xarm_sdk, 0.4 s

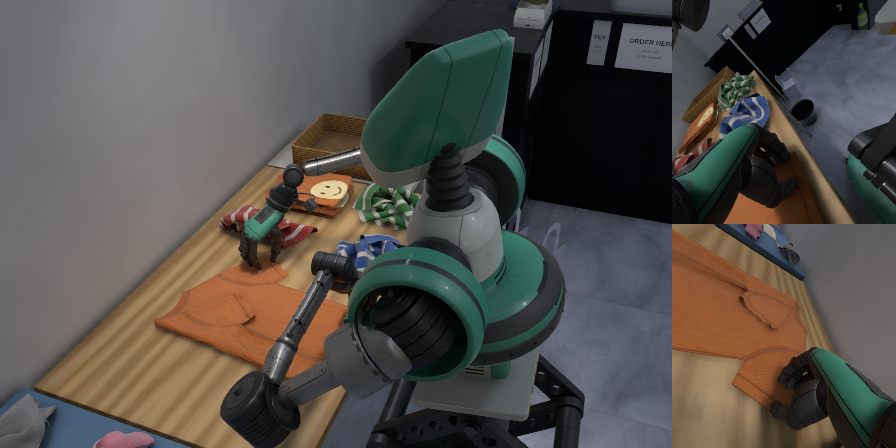R 541 -248 16, 0 -1 -100, 56 83 -1, 26, tips 15 26 125, 21 68 126, 4 68 125, -13 69 122, -27 70 110. L 251 -137 18, 0 0 -100, 13 99 0, 27, tips 15 -26 124, 21 -67 125, 4 -68 125, -13 -69 122, -27 -70 109. Base. Camera -108 918 978, 31 -78 -55, -94 -35 -3
right.set_servo_cartesian([540.9, -248.4, 16.4, -179.7, 0.3, 145.6])
right.set_gripper_position(233)
right.move_thumb(15.1, 26.3, 124.6)
right.move_index(20.9, 67.5, 125.5)
right.move_middle(3.9, 67.6, 125.4)
right.move_ring(-12.6, 68.6, 121.8)
right.move_little(-27.5, 70.2, 109.7)
left.set_servo_cartesian([251.3, -136.7, 18.0, -179.8, 0.0, 172.6])
left.set_gripper_position(238)
left.move_thumb(15.0, -25.7, 123.9)
left.move_index(20.6, -67.2, 125.4)
left.move_middle(3.9, -68.0, 125.1)
left.move_ring(-12.6, -68.6, 121.7)
left.move_little(-27.5, -70.2, 109.5)
base.move(0.0, 0.0, 0.0)

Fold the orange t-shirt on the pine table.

right.set_servo_cartesian([540.9, -248.6, 12.8, -179.7, 0.3, 145.6])
right.set_gripper_position(243)
right.move_thumb(15.5, 26.1, 124.5)
right.move_index(20.9, 67.7, 125.6)
right.move_ring(-12.7, 68.9, 121.8)
right.move_little(-27.4, 70.1, 109.7)
left.set_servo_cartesian([251.2, -137.1, 11.8, -179.8, 0.0, 172.6])
left.set_gripper_position(240)
left.move_thumb(14.9, -25.4, 124.9)
left.move_index(21.6, -67.9, 125.3)
left.move_middle(3.9, -68.3, 125.1)
left.move_ring(-12.6, -68.8, 121.7)
left.move_little(-27.4, -70.4, 109.5)
base.move(-0.1, 0.0, 0.0)
